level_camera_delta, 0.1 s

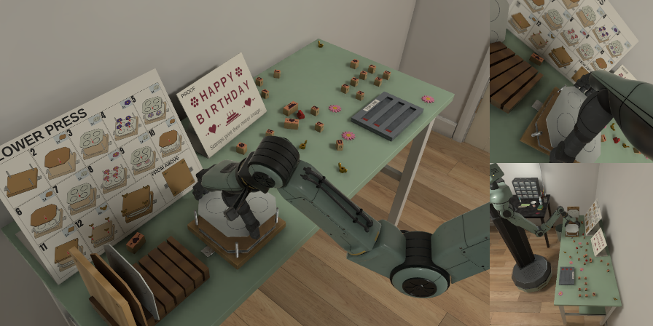R -48 746 626, 5 100 5, -72 0 69, 115, tips 20 -27 139, 28 137 142, 5 137 144, -16 135 139. Base. Camera 823, -1 69 72, 100 1 0

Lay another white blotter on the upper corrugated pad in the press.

R498504499502499500500t498503500i500490504m500495501r500498501 B500500500
